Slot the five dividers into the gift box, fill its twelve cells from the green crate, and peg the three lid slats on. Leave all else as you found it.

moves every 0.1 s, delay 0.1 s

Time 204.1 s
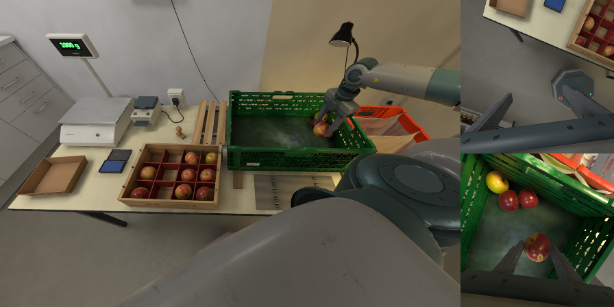C555 R605630375501600500529500404068e651546304 L366586242500600500587500548128e348546164 E471555

R431483482500495501500
R431483482500495501500
R431483482500495500500
R431483482500494501500
R431483482500494500500
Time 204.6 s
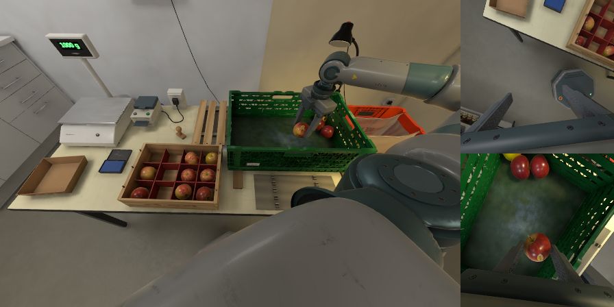C555 R577623368501600500536500407068e645548315 L366586241500600500587500548128e348546164 E471555

R432483482499495501500
R431483482499495500500e461505550 Le501500501
R431483482499495501500
R432482482500495500500
R432482482500495500500
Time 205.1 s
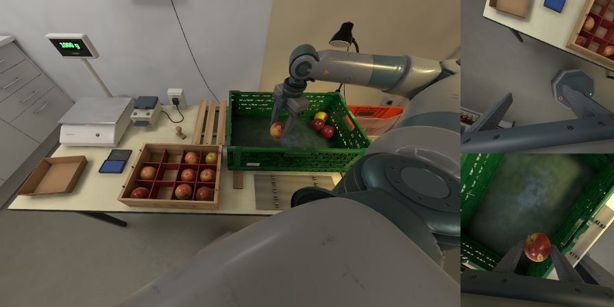C555 R548617361500600500543500410068e632551334 L366586241500600500587500548128e348546163 E471555

R432483481500495500500
R432483482500494501500e437498547
R431484482500494501500e433496544 Le500499500
R431486482500495501500e428494541
R431489482500495501500
